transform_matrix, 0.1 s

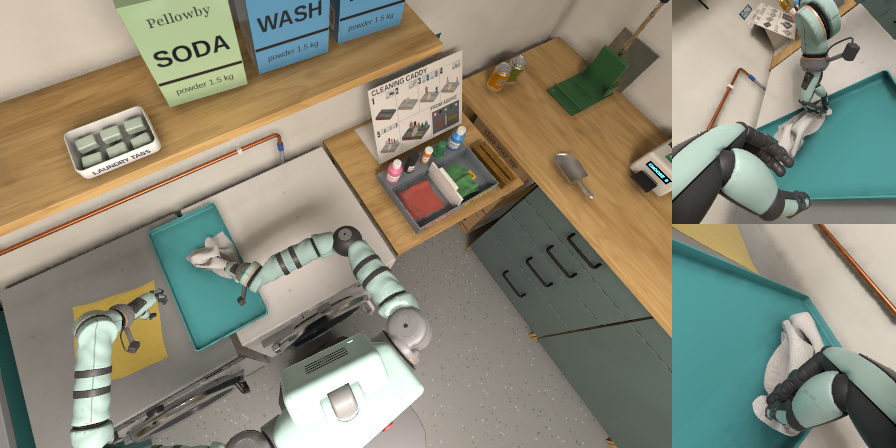R 548 51 21, 3 1 -100, 94 34 3, 0, tips 12 32 105, 18 41 105, 3 43 105. L 543 273 181, 0 0 -100, -46 89 0, 28, tips 13 -19 105, 18 -60 105, 3 -60 105. Base. Camera 129 14 1234, 29 -27 -92, -60 -80 4
right matrix: -0.335 0.942 0.031 0.548 0.942 0.335 0.007 0.051 -0.004 0.032 -0.999 0.021; gripper: 0.000; thumb: 0.012 0.032 0.105; index: 0.018 0.041 0.105; middle: 0.003 0.043 0.105
left matrix: -0.886 -0.464 -0.005 0.543 -0.464 0.886 0.001 0.273 0.004 0.003 -1.000 0.181; gripper: 0.028; thumb: 0.013 -0.019 0.105; index: 0.018 -0.060 0.105; middle: 0.003 -0.060 0.105
base: 0.000 0.000 0.000

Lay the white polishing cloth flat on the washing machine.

right matrix: -0.335 0.942 0.033 0.546 0.942 0.335 0.007 0.051 -0.004 0.034 -0.999 0.029; thumb: 0.014 0.044 0.101; index: 0.017 0.035 0.103; middle: 0.003 0.041 0.104
left matrix: -0.886 -0.464 -0.004 0.542 -0.464 0.886 0.001 0.273 0.003 0.003 -1.000 0.181
